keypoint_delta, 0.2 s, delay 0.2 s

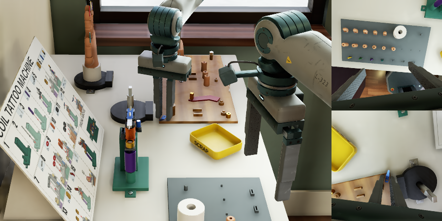R 5 746 1264, 0 100 1, -94 0 34, 18. L 188 590 804, 0 100 0, -26 0 97, 128. Base. Camera 767, 1 50 86, 100 -1 0

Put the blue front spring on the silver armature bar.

R501501501493500501502500498 L500500500500500500500500500 B500500500
